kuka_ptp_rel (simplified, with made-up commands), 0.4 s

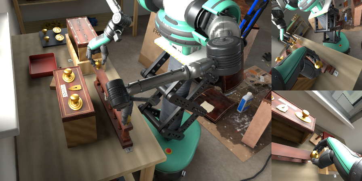R joints 123 27 -116 122 70 -85 125, 444 -64 139, 0 1 -100, 88 -48 0, 20, tips 15 26 124, 24 63 126, 6 60 125, -10 40 58, -21 40 52. L joints 111 46 -117 67 139 -93 -115, 508 279 137, 1 1 -100, 63 77 1, 20, tips 12 -24 124, 24 -61 125, 6 -58 124, -10 -40 61, -21 -40 55. Torso joints 235. Camera 838 775 773, -45 -61 -65, -83 55 6

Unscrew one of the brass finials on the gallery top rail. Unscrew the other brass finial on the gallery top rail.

R: PTP_REL {A1 3.49, A2 17.51, A3 -5.99, A4 6.14, A5 -6.83, A6 32.37, A7 -50.07}
R: GRIP(5.1)
R: SET_thumb({thumb_x 0.2, thumb_y 4.3, thumb_z -2.0})
R: SET_index({index_x -0.7, index_y -3.9, index_z -1.7})
R: SET_middle({middle_x -0.1, middle_y -1.1, middle_z -1.0})
R: SET_ring({ring_x -0.9, ring_y 1.0, ring_z -0.7})
L: PTP_REL {A1 7.87, A2 18.66, A3 -3.54, A4 23.39, A5 -8.28, A6 31.11, A7 46.18}
L: GRIP(5.1)
L: SET_thumb({thumb_x 1.1, thumb_y -3.1, thumb_z -1.0})
L: SET_index({index_x -0.1, index_y 0.5, index_z -1.1})
L: SET_ring({ring_x 0.1, ring_y -1.0, ring_z -2.4})
L: SET_little({little_x -0.8, little_y 0.2, little_z -2.1})
SET_torso({t1 -0.8})
